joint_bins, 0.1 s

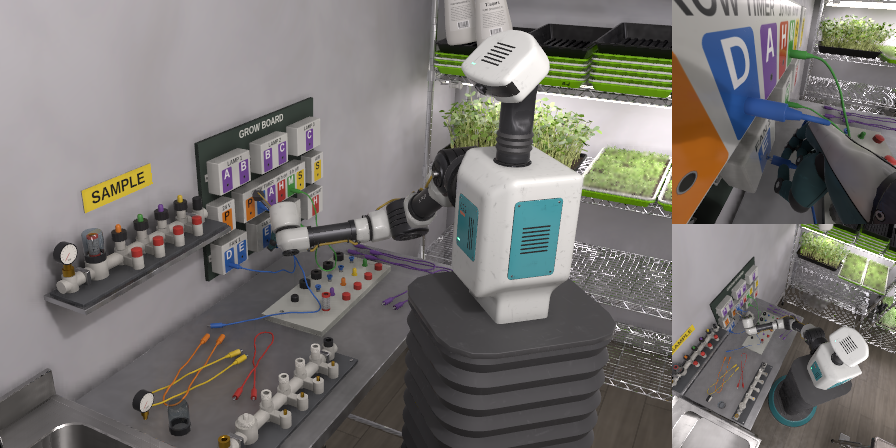R joints -2 50 86 3 -93 146, 338 -677 102, 37 -39 -84, -73 -69 0, 1, tips 16 34 107, 19 55 109, 6 46 62, -10 44 55, -23 42 51. Torso joints 430. Base. Camera 602 1132 975, -22 -89 -40, -97 24 0

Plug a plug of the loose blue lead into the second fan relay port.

128 128 129 128 127 128 0 128 129 127 129 127 127 128 128 128 128 128 128 128 128 128 128 128 128 128
